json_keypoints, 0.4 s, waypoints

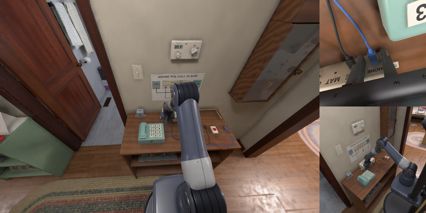R 607 58 45, 20 0 -98, 0 100 0, 32. Base. Head -3 44. Camera 24 150 788, 72 -4 -69, -5 -100 0
{"arm": {"points": [583.1, 58.2, 162.3, 607.0, 32.3, 44.7, 607.0, 83.9, 44.7]}, "base": [0.0, 0.0, 0.000], "head": [-0.051, 0.766]}

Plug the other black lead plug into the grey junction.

{"arm": {"points": [576.8, 57.4, 174.7, 601.5, 31.7, 57.2, 601.7, 83.4, 57.3]}, "base": [-0.2, 0.0, 0.000]}
